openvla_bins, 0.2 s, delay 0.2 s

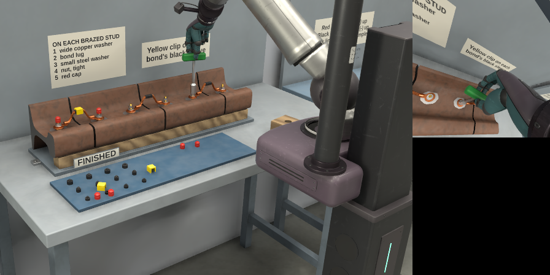R -39 -271 1798, -4 92 40, -36 -38 85, 14, tips 15 33 124, 23 62 125, 5 62 124, -10 43 56, -22 42 51. Base. Camera 1539, 4 -91 -41

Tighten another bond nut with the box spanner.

128 128 128 126 190 156 0 128 128 128 128 128 128 128 128 128 128 128 128 128 128 128 128 128 128
